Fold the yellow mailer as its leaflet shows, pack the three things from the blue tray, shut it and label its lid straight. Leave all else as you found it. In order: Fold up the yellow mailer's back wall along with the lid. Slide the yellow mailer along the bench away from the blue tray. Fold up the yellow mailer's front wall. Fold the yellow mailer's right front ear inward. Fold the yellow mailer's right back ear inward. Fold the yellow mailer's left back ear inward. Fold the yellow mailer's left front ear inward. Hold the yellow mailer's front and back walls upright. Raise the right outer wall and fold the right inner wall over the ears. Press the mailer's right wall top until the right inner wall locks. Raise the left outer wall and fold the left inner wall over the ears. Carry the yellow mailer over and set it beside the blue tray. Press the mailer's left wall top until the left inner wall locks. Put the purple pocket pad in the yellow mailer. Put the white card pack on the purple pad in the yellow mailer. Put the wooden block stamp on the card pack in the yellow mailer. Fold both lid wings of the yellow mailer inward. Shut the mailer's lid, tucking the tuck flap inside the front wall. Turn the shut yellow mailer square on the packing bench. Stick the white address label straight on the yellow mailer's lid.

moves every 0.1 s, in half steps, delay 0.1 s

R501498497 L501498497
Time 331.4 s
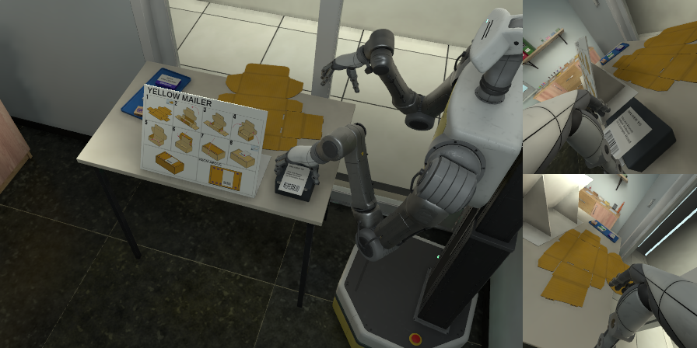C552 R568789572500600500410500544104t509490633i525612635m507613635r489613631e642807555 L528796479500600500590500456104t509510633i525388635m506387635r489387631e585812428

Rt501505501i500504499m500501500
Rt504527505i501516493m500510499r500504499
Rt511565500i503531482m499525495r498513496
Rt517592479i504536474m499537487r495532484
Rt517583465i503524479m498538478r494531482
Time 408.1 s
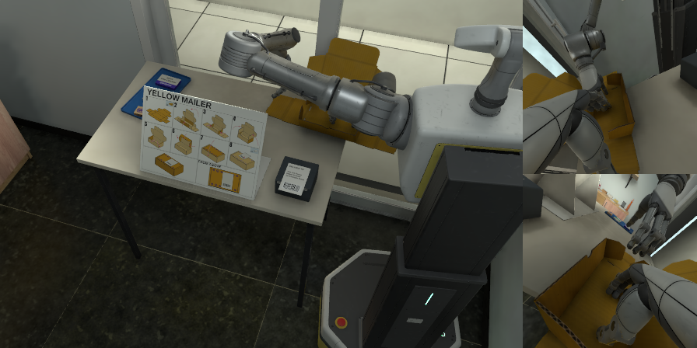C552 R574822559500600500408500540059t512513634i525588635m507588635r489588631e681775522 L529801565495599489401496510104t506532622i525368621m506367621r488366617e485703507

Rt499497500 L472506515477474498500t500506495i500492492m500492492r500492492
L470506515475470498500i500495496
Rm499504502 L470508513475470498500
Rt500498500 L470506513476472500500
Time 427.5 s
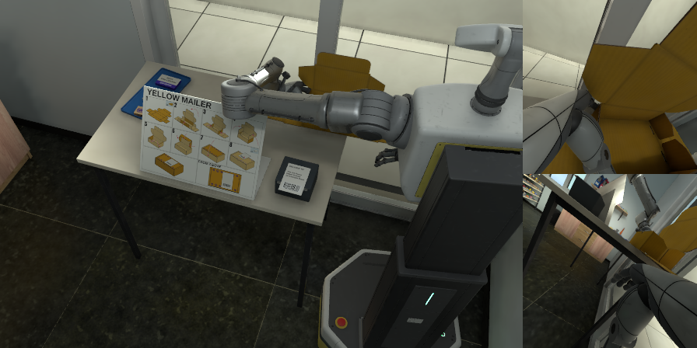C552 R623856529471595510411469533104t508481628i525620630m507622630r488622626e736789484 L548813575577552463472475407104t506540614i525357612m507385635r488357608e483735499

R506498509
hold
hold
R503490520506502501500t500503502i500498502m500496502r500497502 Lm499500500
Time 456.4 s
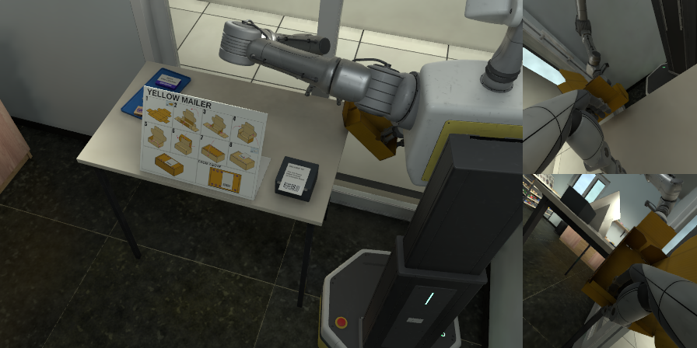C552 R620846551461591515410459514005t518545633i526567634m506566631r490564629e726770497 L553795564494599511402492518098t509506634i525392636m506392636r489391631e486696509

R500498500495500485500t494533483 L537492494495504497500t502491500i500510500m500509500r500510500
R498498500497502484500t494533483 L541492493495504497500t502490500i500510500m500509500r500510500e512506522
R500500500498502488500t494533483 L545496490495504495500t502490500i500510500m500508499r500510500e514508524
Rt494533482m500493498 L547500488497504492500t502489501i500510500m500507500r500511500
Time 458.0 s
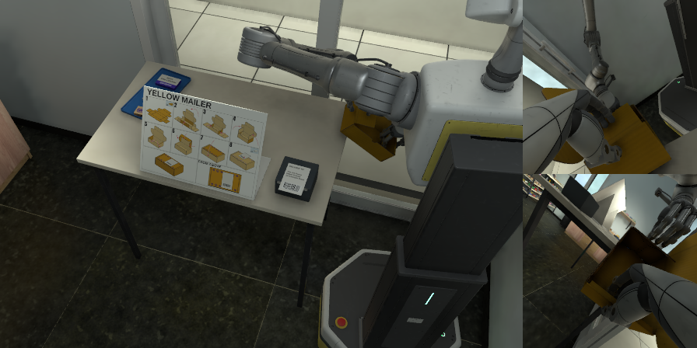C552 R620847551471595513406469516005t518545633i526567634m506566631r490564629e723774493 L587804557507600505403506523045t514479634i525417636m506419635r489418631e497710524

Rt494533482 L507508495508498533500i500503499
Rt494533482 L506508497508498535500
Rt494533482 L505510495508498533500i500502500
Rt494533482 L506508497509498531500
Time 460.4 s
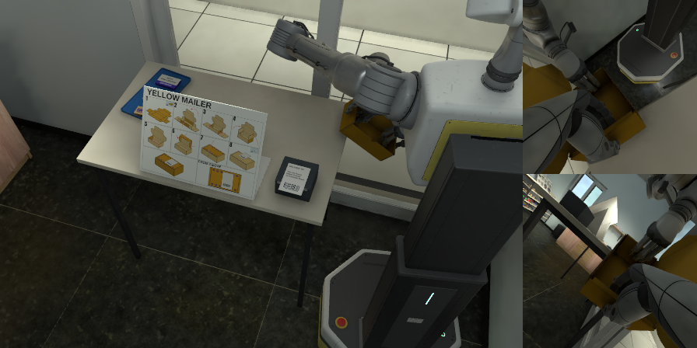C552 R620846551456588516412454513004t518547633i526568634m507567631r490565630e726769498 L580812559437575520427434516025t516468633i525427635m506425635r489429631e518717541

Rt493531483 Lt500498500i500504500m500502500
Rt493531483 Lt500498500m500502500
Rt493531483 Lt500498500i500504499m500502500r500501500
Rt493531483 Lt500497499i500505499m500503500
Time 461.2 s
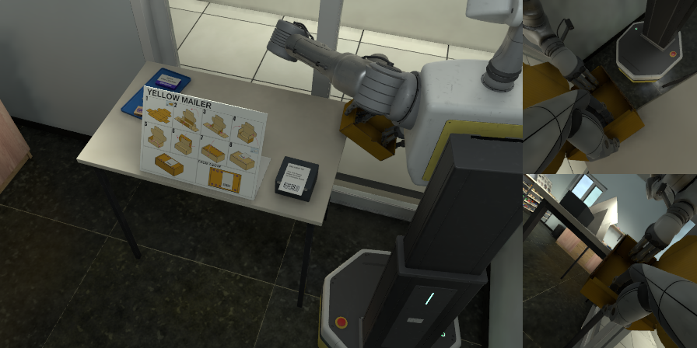C552 R620846551456588516412454513004t518547633i526568634m507567631r490565630e727768498 L580813559437575520427434516020t516465633i525430635m506429635r489430631e518717541

R513454496496496487500t493531483e521494490 L496476499496500487500t500491498i499509498
R517446495495498485500t493531483e520496488 L498472498495500483500t500489497i499509498m500504499r500502499
R518444497497498484500t493531483e519492495 L498472498493498483500t501488496i499510497m500505498r500502499
R518446499497496484500t493531483e517488503 L498472500493498483500t501486496i499511497m500506498
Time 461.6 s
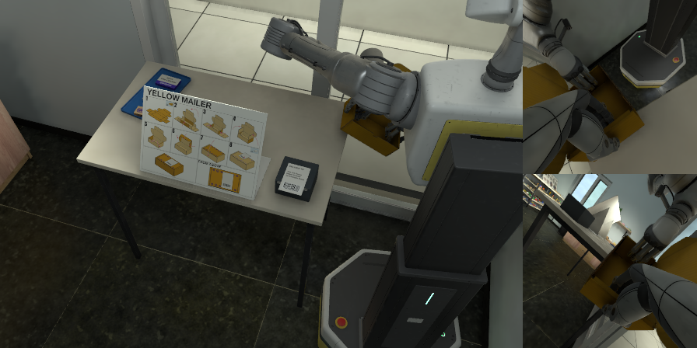C552 R623837551464593513408463513004t518547633i526568634m507567631r490566630e731767496 L579809559444581517421442518018t516464633i525430636m506430635r489432631e513713538

R518446501495496485500t493531483e516482511 L498474500495500481500t501485495i499512497
R518446499495498483500t493530483e516476520 L498476500495500481500t501484495
R516448499497498482500t493530484e512472524 L498480498495500481500t501484494i499513496m500506498
R516450499495496483500t493530484e511468529 L500480498495498481500t501483494i498514496m500507498
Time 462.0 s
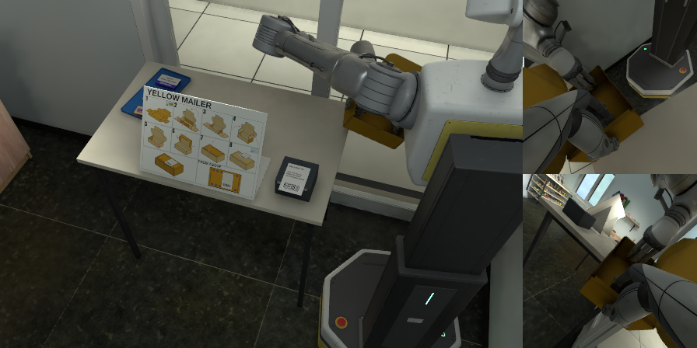C552 R628824551477597510404476512004t518548632i526568634m507567632r490566630e735762498 L580804559457590512413456520018t516464633i525430636m506430635r489432631e506708533

R516450499495496483500t493530484e508466533 L500482498493498483500t501482493i498515495
R516452499495496483500t493530484 L500488498493500483500t501481493m500508497
R516456501495496485500t493530484 L500490498495500481500t501480493i499516495
R514458500495496485500t493529484 L500492498495500481500t501479492
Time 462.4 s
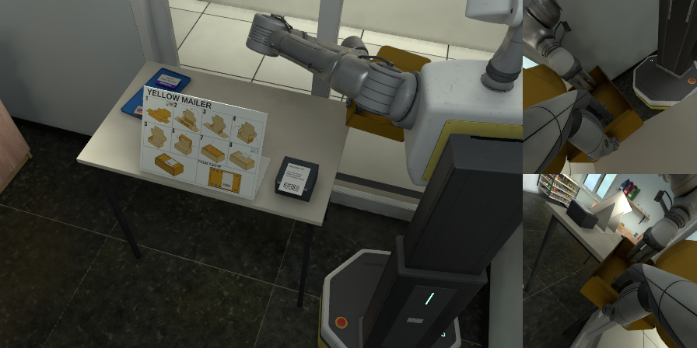C552 R631816551488599506401488510004t518548632i526569634m507567632r490566630e737757503 L580801559469595508408468521017t516464633i525430636m507430635r489432631e503705531

R512458500495496483500t493529484 L500492498495500483500t502478491i498517494r500501500
R512458500495496483500t493529484 L502494498495500483500t502477491i498518494m499509497
R513460502495496483500t493529485 L501496496495500483500t502476490m499509496r500502500
R512464500495498483500t493529485 L501498496495500485500t502475489i498519493m500510496
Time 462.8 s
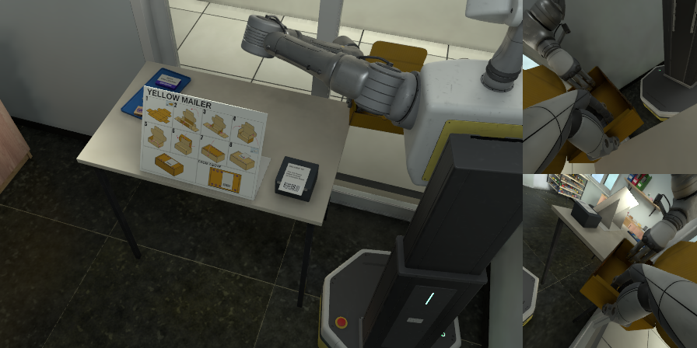C552 R634807551500600503400500507004t518549632i526569635m507568632r490567630e737750511 L581800559483598504404482521017t516463633i525430636m506430635r489433631e499704528

R510470500496498487500t493528485 L502500498498500486500t502474489i498520493m500510496r500502500
R508480499496498490500t493528485i497482494 L502500498498502490500t502473489r500503499
R506490499t493528485 Lt502472488i498521493m500511496
Rt493528485 Lt502471487i497522492
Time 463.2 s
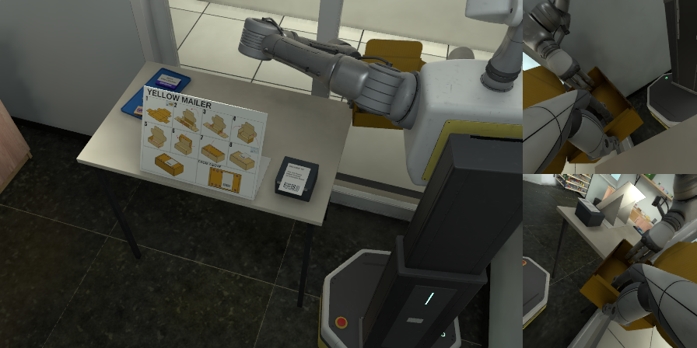C552 R636801551510600500401510506004t518549632i526569635m507568632r490567630e736744516 L582801558494600501403494522016t516463633i525430636m506430635r489434631e498705526

Rt493528485 L498498498500500502500t502470486m500511495
Rt493528485 Lt503469486i497523491m499512495
Rt493528485 Lt503469485i498524491 E505501
Rt493528485 Lt503468485 E522503
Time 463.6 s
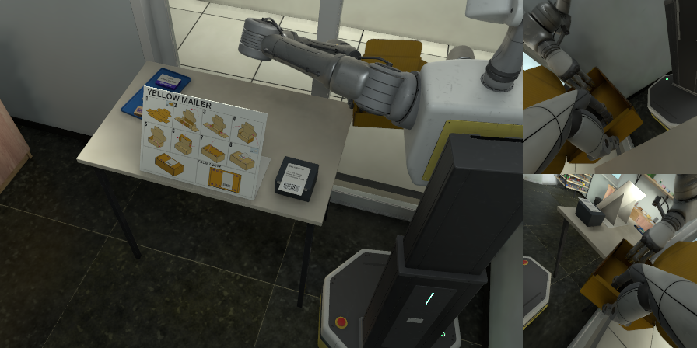C552 R636800551510599500401510506004t518549632i526570635m507568632r490567630e736743517 L583800558494600501403494522016t516462633i524430636m506430635r489434631e498705525

Rt493528485 Lt503467484i498525491m500513495 E548506
Rt493528485 Lt503467483i498525490 E580510
Rt493528485 Lt503467483 E609514
Rt493528485 Lt503467483 E634517
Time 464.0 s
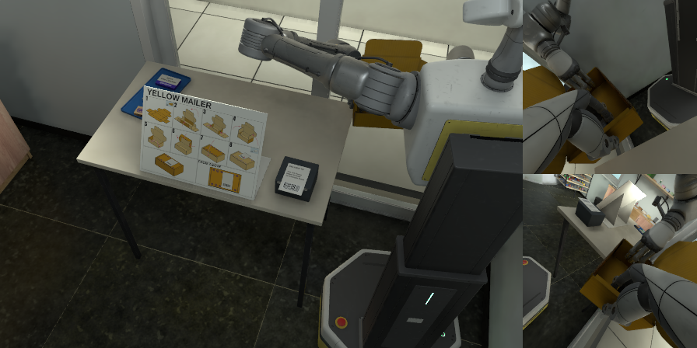C552 R636800551510599500401510505004t518549632i526570635m507568632r490567630e736743517 L583800558494600501403494522016t517462633i525430636m506430635r489434631e498705525

Rt493528485 Lt502467483 E651519
Rt493528485 Lt502467484 E660520
Rt493527485 Lt502467484 E661520
Rt493527485 Lt502467483 E652519
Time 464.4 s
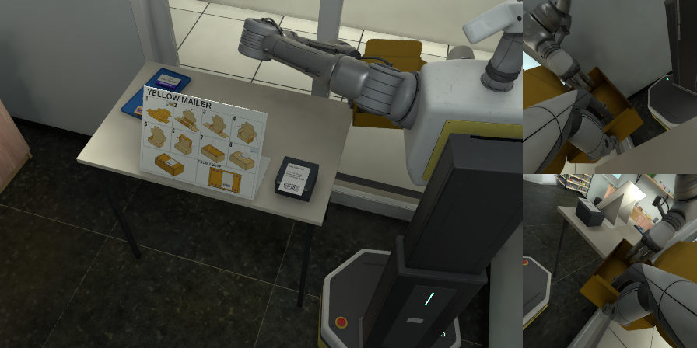C552 R636800551510599500401510505004t518549632i526570635m507568632r490567630e736743517 L583800558494600501402494521016t517462633i526430636m506430635r489434631e497705525

Rt493527485 Lt502467483 E636517
Rt493527485 Lt502467483 E611514
Rt493527485 Lt502467484m500513494 E581510
Rt493527485 Lt502467484 E548506
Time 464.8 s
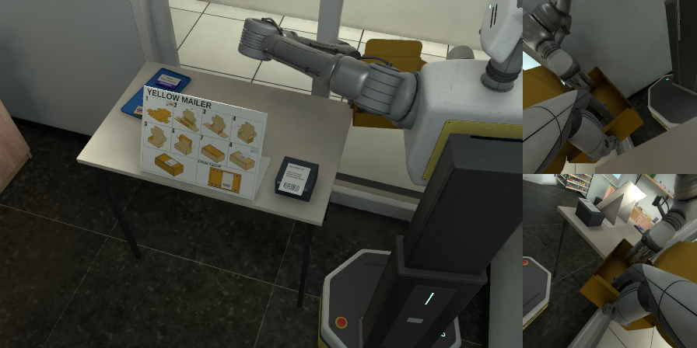C552 R636800551510599500401510505004t518549632i526570635m507568632r490567630e736743517 L583800558494600501402494521016t517462633i526430636m506430635r489434631e497705525

Rt493527485 Lt502467484
Rt494527485 Lt502467484
Rt494527485 Lt502467484
Rt494527485 Lt502467484
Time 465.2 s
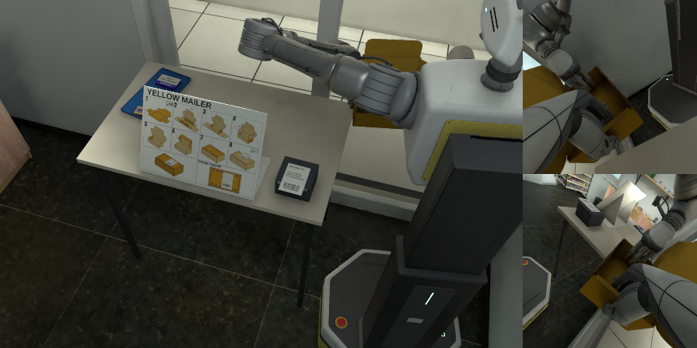C552 R636800551510599500401510505004t518549632i526570635m507568632r490567630e736743517 L582800558494600501402494521015t517462633i526431635m507431635r489434631e497705525

Rt494527485 Lt502467484m499512495r500502500
Rt494527485 Lt502467484
Rt494527485 Lt502467484
Rt494527485 Lt502467484r500503499 E497500
Rt494527485 Lt502467484 E481498
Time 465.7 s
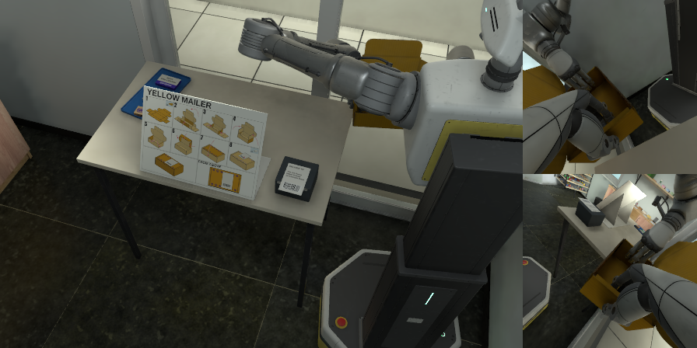C552 R636800551510599500401510505004t518549632i526570635m507568632r490567630e736743517 L582800558494600501402494521014t517462633i526431635m506431635r489434631e497705525

Rt494527485 Lt502468484 E454494
Rt494527485 Lt502467484 E421490
Rt494527485 Lt502467484 E389485
Rt494527485 Lt502467484 E365482
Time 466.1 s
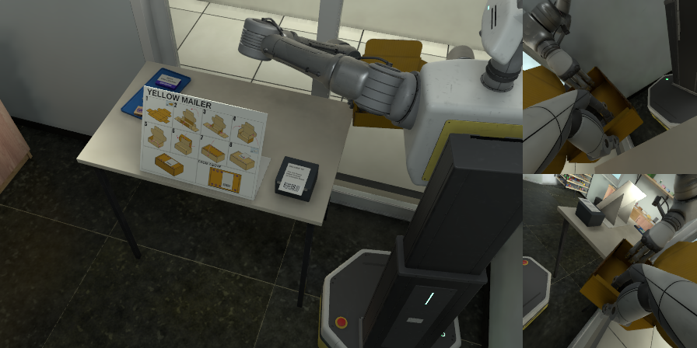C552 R636800551510599500401510505004t518549632i526570635m507568632r490567630e736743517 L582800558494600501402494521014t517462633i526431635m506432635r489435631e497705525

Rt494527485 Lt502468484 E350480
Rt494527485 Lt502468484r500502500 E345480
Rt494527485 Lt502468484 E351481
Rt494527485 Lt502469485r500502500 E368483
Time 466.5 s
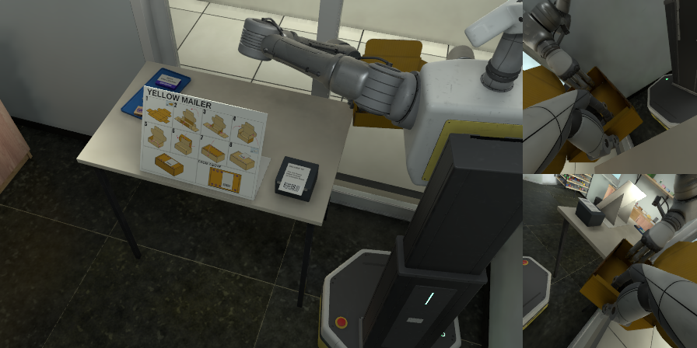C552 R636800551510599500401510505004t518549632i526569635m507568632r490567630e736743517 L582801558494600501402494521012t517461633i526432635m506433634r489435631e497705525

Rt494527485 Lt502469485r500503499 E394486
Rt494527485 Lt501469485 E428490
Rt494527485i497482493r500494498 Lt501470485
Rt494527485 Lt501470485
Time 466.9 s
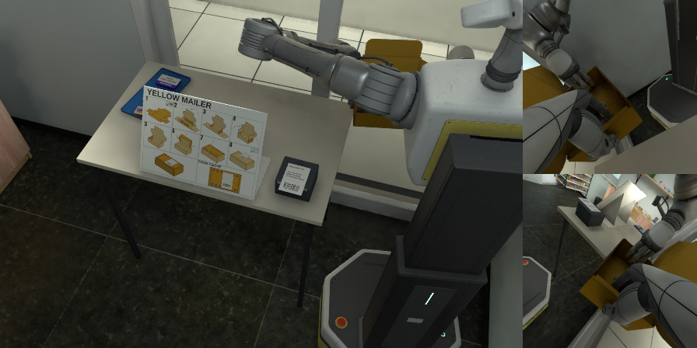C552 R636800551511599500401510506004t518549632i526569635m507568632r490567630e736743517 L582801558494600501403494521010t517460632i526433635m506434634r489436631e497705525

Rt494527485 Lt501471485m500508497r500502500
Rt494528485 Lt501471485
Rt494528485 Lt501471486m500507497
Rt494528485i497483494 Lt500472486i495522491m500508497r500504499
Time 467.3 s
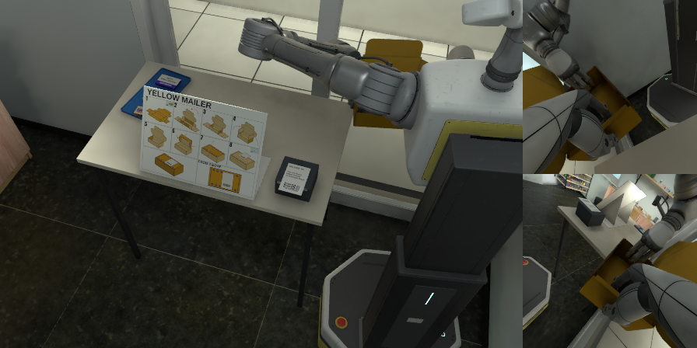C552 R636801551511599500401511505004t518548632i526568634m507568632r490566630e736743517 L582801558493600501403493522004t518457631i526436634m506437633r489438631e497705525

Rt494528485 Lt500471486
Rt494528485 Lt500471486 B499500500
Rt494528485 Lt500470485r500503499 B494501500
Rt494528485 Lt500470485r500503499 B486503499
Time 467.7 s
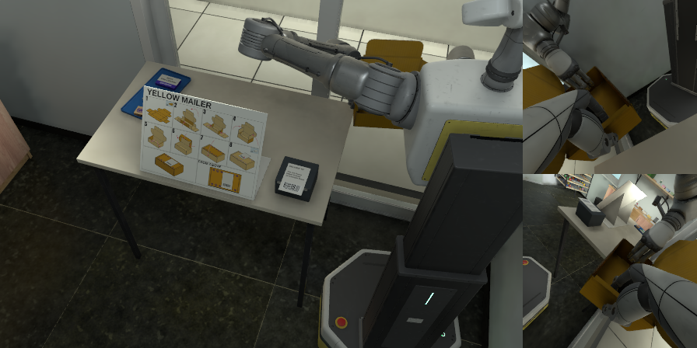C552 R636801551510599500401510505004t518548632i526568634m507568632r490566630e736743517 L582801558494600501403494522003t517457632i519437634m506438633r489439630e497705525

Rt494528485 Lt500470484 B478506498
Rt494528485 Lt499470484 B471507498
Rt494528485 Lt499470485r500504499 B464509498
Rt494528485 Lt499470485 B457510497
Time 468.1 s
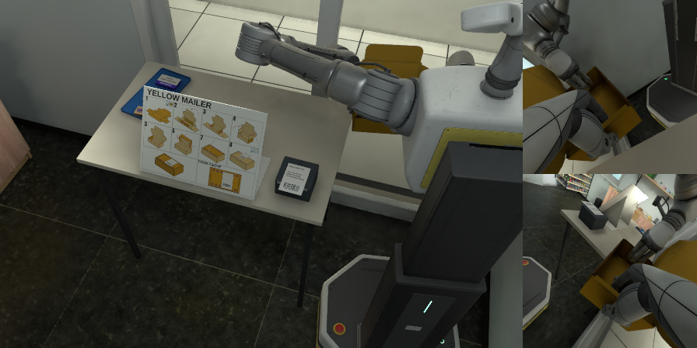C552 R634801543510599500401510506004t518548632i526568634m507567632r490566630e733743508 L580801550493600501403493523003t517457632i519438634m506438633r489440630e495704517

Rt494528485 Lt499470484 B452512497
Rt494528485 Lt498470484r500504498 B446513497
Rt494528485 Lt498470484 B441514496
Rt494528485 Lt498470485m500507498 B438515496
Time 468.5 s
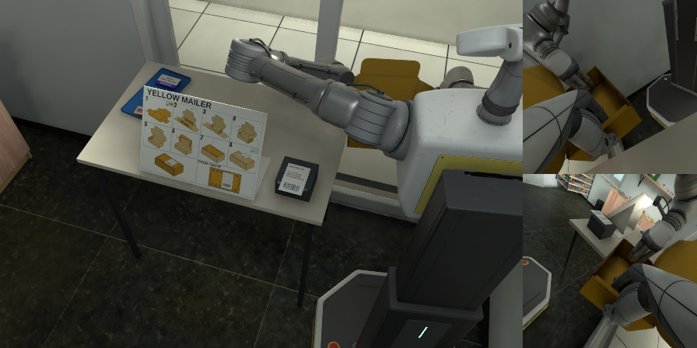C552 R627801523510599499401510507004t518548632i526568635m507567632r490566630e726743487 L573801531493600501403493523003t517457632i519438634m506438633r489440631e488704499

Rt494528485 Lt497470485 B434516496
Rt494528485 Lt497470485 B432517496
Rt494528485 Lt497470485i503521491 B431517495
Rt494528485 Lt496470485 B431517495
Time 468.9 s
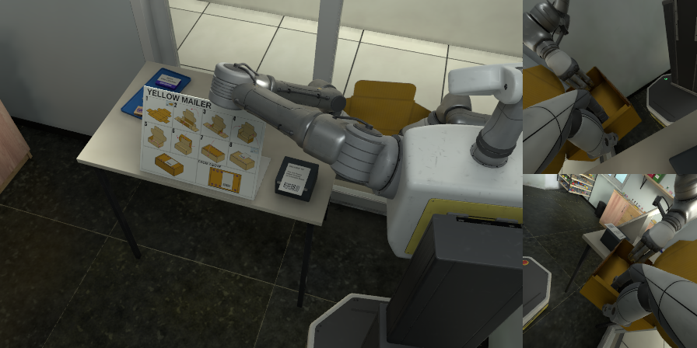C552 R618801496510599500401510508004t518548632i526568635m507567632r490566630e717743459 L564800504494600501403493525003t517458632i519438634m506438634r489440630e479705474

R502498498t494528485r499495498 Lt496470485i499519492 B431517496
Rt494528485 Lt496468484i492514494m499505497 B432516496
Rt494528485 Lt496468484i493515494 B433516496
Rt494528485 Lt497467484i496521492m500509497 B437515496
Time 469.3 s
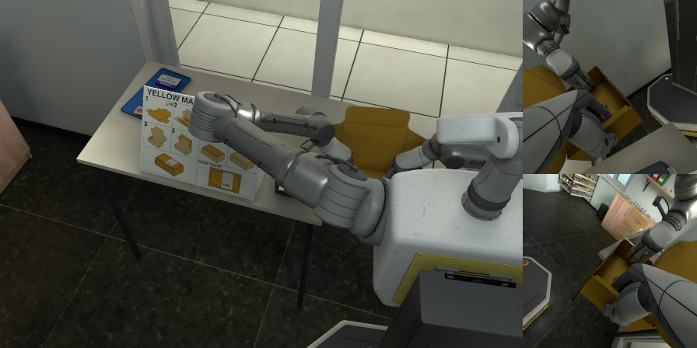C552 R608801467510599499401510509004t518548632i526568635m507567632r489566630e706743429 L554801476494600501403494525004t517458632i526437635m506438634r488440630e469705447

Rt494528485m499491496 Lt496468484 B440515496
Rt494528485 Lt496468484i496522491 B445513496
Rt494528485 Lt496467483i496521491 B450512497
Rt494528485 Lt496467483 B457510498
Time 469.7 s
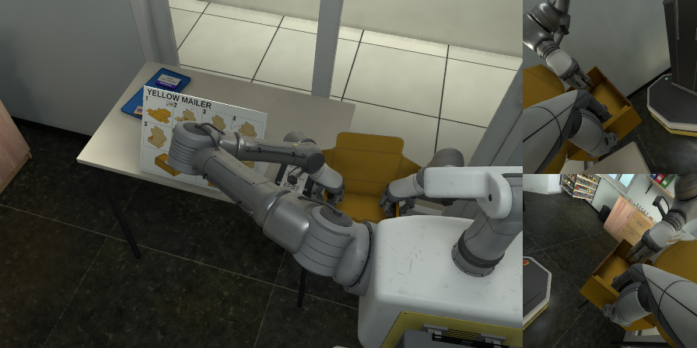C552 R599801442510599499401510510004t518548632i526569635m506567632r489566630e697743403 L546800452494600502404494527004t517458633i525437635m507439635r488440630e460705424

Rt494528485 Lt496467483 B463509498
Rt494528485 Lt496467483i495520491m499508496 B469508498
Rt494528485 Lt496467483 B477506498
Rt494528485 Lt496467483i496521491 B484504499
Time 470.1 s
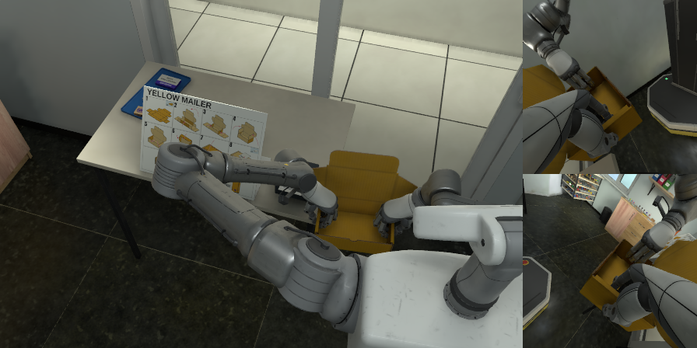C552 R593801426510599499401510511004t518548632i526569635m506567632r489566630e691743386 L540800436494600502404494527004t517458633i526438635m507439635r488440630e453705409

Rt494528485 Lt496467483i498522490 B492502499
Rt494528485 Lt495467483 B498502500
Rt494528485 Lt495467483i493519492 B501507500
Rt494528485i498482493 Lt496466483i490516493 B501514500
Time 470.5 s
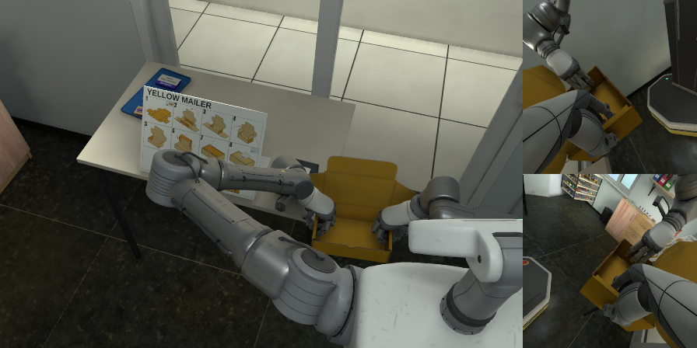C552 R591801422510599499401510511004t518548632i526569635m506567632r489566630e688743382 L538800433494600502404494527004t517459633i532439635m506439634r489441630e451705405

Rt494528485 Lt496466483i492519492 B501522499
Rt494528485 Lt496467483i496522490 B500529499
Rt494528485i497483494 Lt495467483 B501535500
Rt494528485 Lt495467483i492520491 B501541500
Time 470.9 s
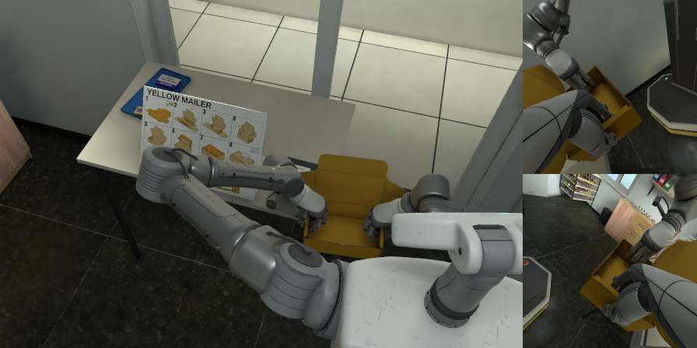C552 R584800424510600499401510511004t518548632i527568634m506567632r489566630e681743384 L530800434494600502404493528004t517458633i529438635m506439634r489441630e443705407

Rt494528485 Lt496466483i488518492 B501547499
Rt494528485 Lt496466482i491520491m500507497 B502553499
Rt494528485 Lt496467483i496522490 B502557499
Rt494528485 Lt495467483 B502560499
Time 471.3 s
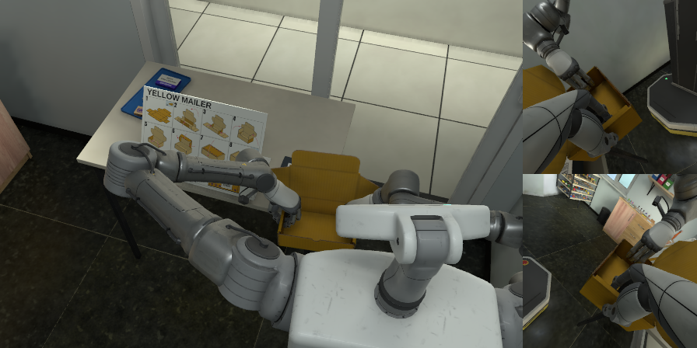C552 R565801428510599499401510512004t518548632i526568635m506567632r489566630e661743387 L511800439494600502404493528004t517458633i525437635m506439634r488440630e424705411

Rt494528485 Lt495467483i499523489 B502563499
Rt494528485 Lt495467482i503523489 B502566500
Rt494528485 Lt495467482 B502568499
Rt494528485 Lt494467483i500522490 B502569499
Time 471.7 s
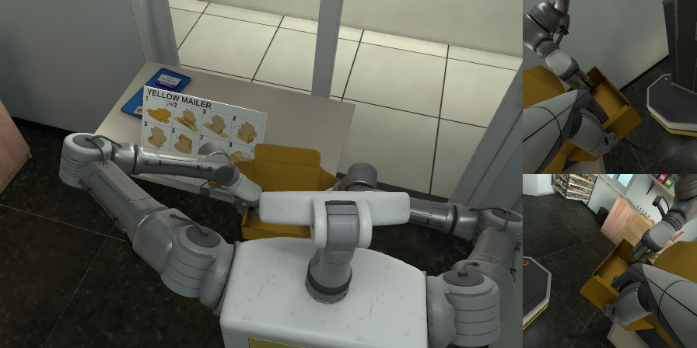C552 R538801434510599499401510512004t518548632i526568635m506567632r489566630e635743393 L484800444494600502404493528003t517458633i521438635m506439634r489441630e398705417

Rt494528485 Lt494466483i496520491 B502569499
Rt494528485 Lt494466483i493518492 B502568499
Rt494528485 Lt495466482 B502566499
Rt494528485 Lt494466482i493520491 B502564499
